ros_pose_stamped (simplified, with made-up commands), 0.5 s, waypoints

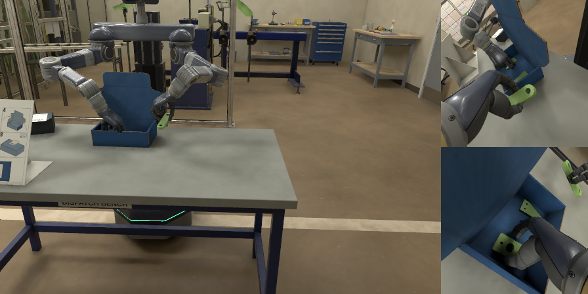R 475 -79 26, -11 -23 -97, -8 97 -23, 51, tips 15 13 125, 24 80 126, 6 79 125, -10 41 64, -21 39 58. L 517 176 127, -14 1 -99, 17 98 -2, 27, tips 16 -26 124, 23 -67 126, 6 -69 125, -10 -43 55, -22 -42 51. Base. Camera 1927 407 601, -92 1 -40, 0 100 2
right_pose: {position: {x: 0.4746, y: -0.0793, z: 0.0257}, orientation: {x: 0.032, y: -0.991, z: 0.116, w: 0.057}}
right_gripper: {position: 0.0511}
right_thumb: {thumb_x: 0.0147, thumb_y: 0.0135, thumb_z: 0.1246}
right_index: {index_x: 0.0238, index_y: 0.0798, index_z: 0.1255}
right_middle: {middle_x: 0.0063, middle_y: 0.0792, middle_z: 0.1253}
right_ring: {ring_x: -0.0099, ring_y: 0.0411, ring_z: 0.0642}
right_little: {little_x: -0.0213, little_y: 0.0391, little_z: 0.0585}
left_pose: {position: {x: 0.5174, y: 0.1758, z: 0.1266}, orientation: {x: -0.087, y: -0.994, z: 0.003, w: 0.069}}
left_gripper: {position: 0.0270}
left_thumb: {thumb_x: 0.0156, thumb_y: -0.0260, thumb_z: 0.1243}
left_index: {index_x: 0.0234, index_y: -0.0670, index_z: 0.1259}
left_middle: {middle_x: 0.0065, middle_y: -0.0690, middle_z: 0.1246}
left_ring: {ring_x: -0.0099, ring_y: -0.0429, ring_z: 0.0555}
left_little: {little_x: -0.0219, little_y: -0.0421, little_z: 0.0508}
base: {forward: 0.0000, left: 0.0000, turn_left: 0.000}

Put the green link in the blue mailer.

right_pose: {position: {x: 0.4750, y: -0.0796, z: 0.0675}, orientation: {x: 0.032, y: -0.991, z: 0.114, w: 0.058}}
right_gripper: {position: 0.0527}
right_thumb: {thumb_x: 0.0147, thumb_y: 0.0132, thumb_z: 0.1246}
right_index: {index_x: 0.0238, index_y: 0.0800, index_z: 0.1256}
right_middle: {middle_x: 0.0063, middle_y: 0.0806, middle_z: 0.1253}
right_ring: {ring_x: -0.0099, ring_y: 0.0401, ring_z: 0.0654}
right_little: {little_x: -0.0210, little_y: 0.0392, little_z: 0.0590}
left_pose: {position: {x: 0.5173, y: 0.1755, z: 0.1271}, orientation: {x: -0.087, y: -0.994, z: 0.003, w: 0.070}}
left_gripper: {position: 0.0121}
left_thumb: {thumb_x: 0.0189, thumb_y: -0.0452, thumb_z: 0.1185}
left_index: {index_x: 0.0220, index_y: -0.0512, index_z: 0.1210}
left_middle: {middle_x: 0.0064, middle_y: -0.0646, middle_z: 0.1230}
left_ring: {ring_x: -0.0100, ring_y: -0.0431, ring_z: 0.0552}
left_little: {little_x: -0.0215, little_y: -0.0421, little_z: 0.0508}
base: {forward: 0.0001, left: -0.0005, turn_left: 0.000}
